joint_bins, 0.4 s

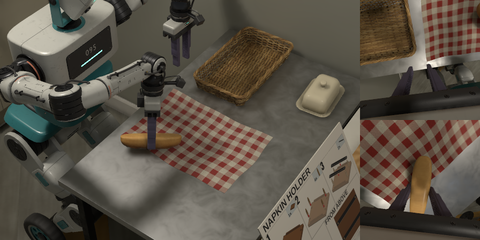R joints 111 13 -101 99 103 -93 46, 416 -54 38, 9 -23 -97, 60 -76 23, 54. L joints 128 62 -99 126 119 -99 62, 320 247 121, 0 0 -100, -4 -100 0, 42. Torso joints 199. Base. Camera 1244 -1046 1355, -42 59 -69, 82 57 -1

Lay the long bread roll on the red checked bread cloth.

138 135 146 120 141 118 73 101 127 128 128 128 127 129 128 84 129 128 128 128
